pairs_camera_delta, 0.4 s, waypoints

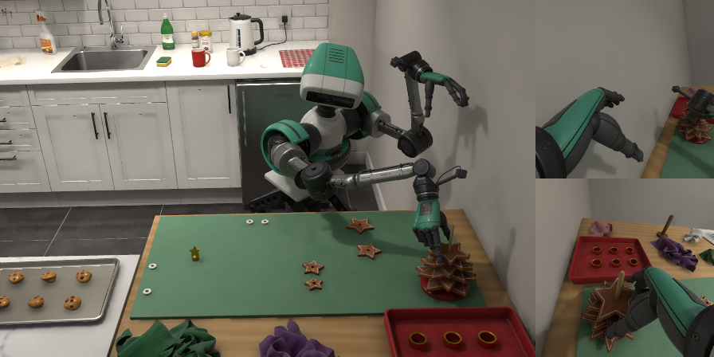R 478 189 1593, 42 87 25, -48 44 -76, 68, tips 15 -10 123, 15 102 125, 6 44 74, -10 41 62, -21 39 58. L 537 -214 1797, 11 98 -18, -62 21 75, 96, tips 15 12 123, 21 -106 124, 4 -106 125, -12 -107 122, -28 -104 102. Base. Camera 1093, -3 -87 -49

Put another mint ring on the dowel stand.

R: position x=-2 y=-9 z=-4 grip=+2 thumb thumb_x=+0 thumb_y=-1 thumb_z=+0 index index_x=+0 index_y=+4 index_z=-2 middle middle_x=+0 middle_y=+0 middle_z=+0 ring ring_x=+0 ring_y=+0 ring_z=+4 little little_x=+0 little_y=+0 little_z=+2 | L: position x=+0 y=+0 z=+0 thumb thumb_x=+0 thumb_y=+0 thumb_z=+0 | base forward=+0 left=+0 turn_left=+0.0
